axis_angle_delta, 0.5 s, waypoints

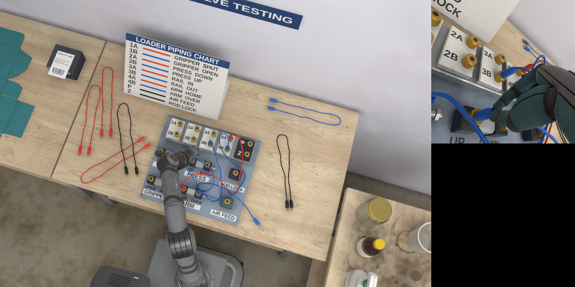R 496 146 88, -3 -7 -100, 87 -49 1, 0, tips 11 35 104, 14 47 105, 6 37 55. Base. Camera 31 -60 1957, 28 7 -96, 29 -96 2

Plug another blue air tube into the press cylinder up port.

position: -0.1 0.0 -1.3; rotation: -0.23 0.97 -0.08 0.6; thumb: 0.2 0.4 -0.1; index: 0.1 -0.4 -0.1; middle: 0.0 -0.1 0.0
base: 0.0 0.0 0.0
